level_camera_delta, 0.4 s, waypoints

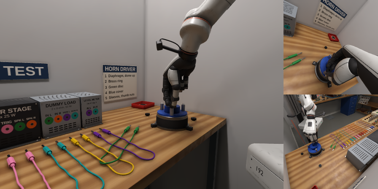R 124 121 631, 0 100 0, -16 0 99, 17, tips 21 47 176, 33 85 178, 9 85 178, -14 57 86, -30 57 78. Base. Camera 1038, 0 14 99, 100 0 0

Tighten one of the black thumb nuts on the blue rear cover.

R500500500500539499485t501510498i499495499m500496498r500502494l500502495 B500500500
